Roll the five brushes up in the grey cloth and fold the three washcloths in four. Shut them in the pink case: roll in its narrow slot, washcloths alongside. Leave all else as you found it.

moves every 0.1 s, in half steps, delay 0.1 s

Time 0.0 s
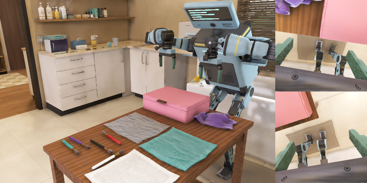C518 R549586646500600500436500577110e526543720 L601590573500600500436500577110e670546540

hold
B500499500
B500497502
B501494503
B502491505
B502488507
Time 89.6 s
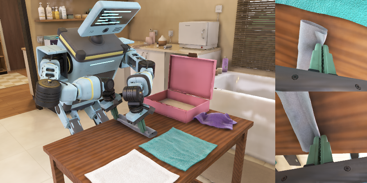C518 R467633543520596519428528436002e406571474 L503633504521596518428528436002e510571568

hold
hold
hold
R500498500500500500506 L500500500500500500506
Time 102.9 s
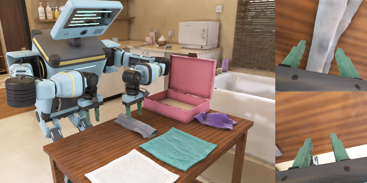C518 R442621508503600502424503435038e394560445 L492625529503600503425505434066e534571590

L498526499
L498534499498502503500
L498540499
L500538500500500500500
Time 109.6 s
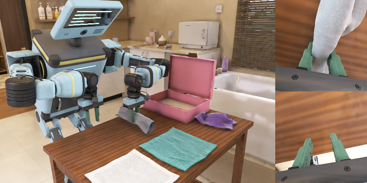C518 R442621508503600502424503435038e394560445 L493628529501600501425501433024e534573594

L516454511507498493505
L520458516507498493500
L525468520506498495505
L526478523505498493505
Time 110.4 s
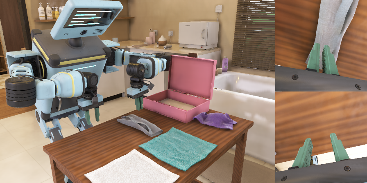C518 R442621508503600502424503435038e394560445 L499617535507599507427510432008e536567596

hold
R520494485 L489502509499500502503
R545490470499498502500 L473502518498500503509
R567486459499496502500 L462504527497498505500
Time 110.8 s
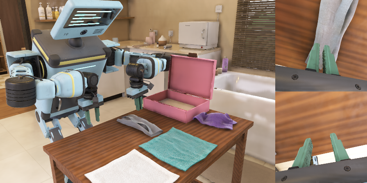C518 R443621507503600502424503435038e394560445 L498617535507599507427510432011e536567596

R581486456499496502500 L457506531497498505506
R589490459499496502500 L455508530495500504500
R590494468497496501503 L457508526494500505505
R588496475497496501500 L463510525495498507500
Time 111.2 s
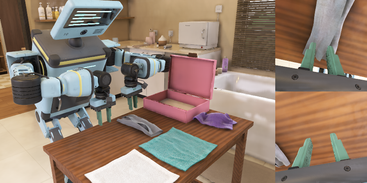C518 R460618498501600502426502433038e400559448 L489618541505600504427506432023e536569598

R586498484497496501500 L465510522495498507505
R584500495 L470510518
R581504503500498500500 L475510515499500502503
R584512512 L478510511499500502500
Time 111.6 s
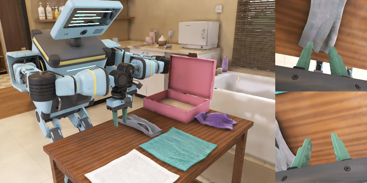C518 R479618495500600500427500431041e412559455 L482620546501600500428501431033e535572600

R587518521 L479510510499500502503
R581520527498500499500 L484512509e499502494
R570520529 L488510506
R554520528 L492508504
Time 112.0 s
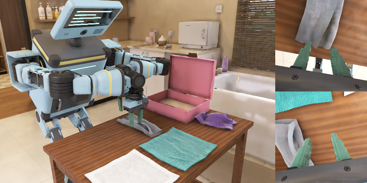C518 R496621498499600501428500431041e425561468 L478623548500600500428500431039e535573599

R540516523 L494506501
R523508513
hold
hold
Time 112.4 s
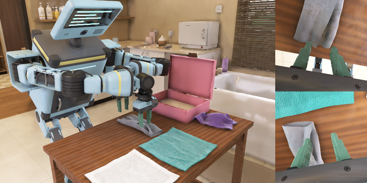C518 R505624503499600500428500431041e432563478 L476624548500600500428500431039e535574599

hold
hold
R499500497 L498500499 B500500501
R496500495 L498500496 B500501502
R493500493500502500500 L497500493500502500500 B500501504
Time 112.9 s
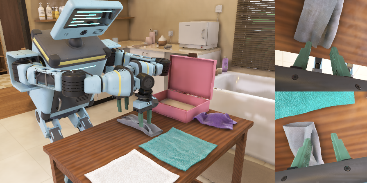C518 R505624503500600500428500431041e432563478 L476624548500600500428500431039e535574599

R491500489500504500500 L496500492500504500500 B500501506
R489500485500504500500 L492500490500504500500 B501501508
R485500483500504500500 L490500486500504500500 B501502509
R482502480500504500500e484492477 L491500484500504500500 B501503511
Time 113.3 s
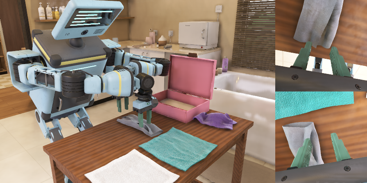C518 R505624503500600500428500431041e433563476 L476624548500600500428500431039e534574599

R480500476500506500500 L490500483500506500500 B501503513
R478498475500506500500 L488500482500506500500 B501503514
R477502474500506500500 L486500478500506500500 B500503515
R474502470500506500500 L485500475500506500500 B500503517
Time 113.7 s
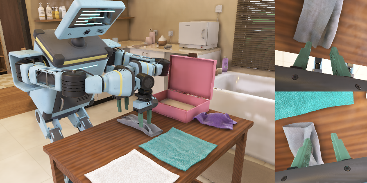C518 R505624503500600500428500431041e434562472 L476624548500600500427500431039e534575599

R471500468500508500500 L484500474500508500500 B501504519
R470498467500508500500 L484500474500508500500 B502504519
R469500464500508500500 L482500473500508500500 B501504520
R467500463500508500500 L482500470500510500500 B501505521
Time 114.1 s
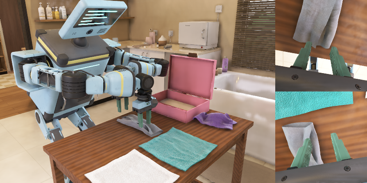C518 R505624502500600500427500431041e436562468 L476624548500600500427500431039e533575600

R466500462500510500500 L480500469500510500500 B501505522
R466500462501510503500 L482500470500510500500 B501505523
R464502458501510503500 L480500469500510500500 B501505524
R461500458500510500500 L478500468500510500500 B502505524
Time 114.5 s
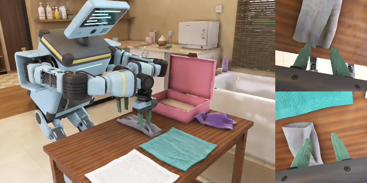C518 R505624502500600500427500431041e438561463 L476624548500600500427500432039e531576601

R461500458500510500500 L477500467500510500500 B502505524
R462500457500510500500 L480500466500510500500e488494458 B501505524
R462500457500510500500 L480500466500510500500 B501505525
R461498458500510500500 L477500467498510499500 B501505525
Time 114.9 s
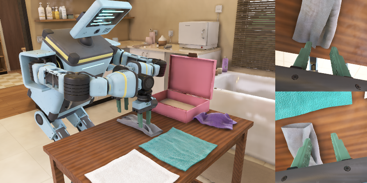C518 R504624502500600500427500432041e440561459 L476624547500600501427501432039e529576603

R464500458500510500500 L477500467499510502500 B501505525
R464500458500510500500 L480500466499510502500 B502505524
R462500459499510502500 L478500468500510500500 B502505524
R462500459499510502500e460492470 L480500469500508500500 B501505523
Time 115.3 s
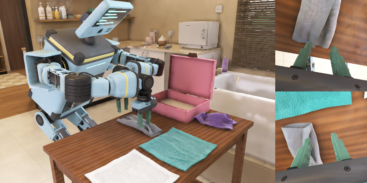C518 R504624502501600500427500432041e442561456 L476624547500600500427500432039e526576605

R464500461500508500500e459494472 L480500469500508500500 B501505523
R466500462500508500500e459496472 L481500472500510500500 B501505522
R469500464500510500500e462496474 L482502473500510500500 B501504521
R470502467502508501500 L484502474500508500500 B501504519
